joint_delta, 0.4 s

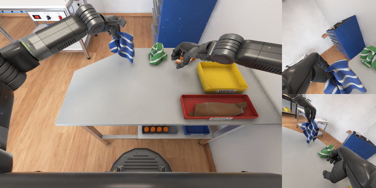R joints 97 58 -105 112 56 -34 58, 524 -165 142, 12 28 -95, 93 30 20, 32, tips 15 23 124, 21 70 125, 4 70 125, -13 71 121, -28 73 109. L joints 82 33 -77 83 44 -52 53, 672 114 179, 28 -14 -95, -95 13 -30, 0, tips 12 -39 125, 20 -50 125, 3 -51 127, -13 -47 122, -28 -49 109. Torso joints 280. Base. Head 0 55. Camera 89 -1 556, 53 0 -85, 0 -100 0

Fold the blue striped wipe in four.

R484543488475649609415500t500499500i500500500m500501500r500500500l500499500 L547556559595641437487500t506475490i500514494m502510495r500500500l500500500 T499 B500500500 E500500
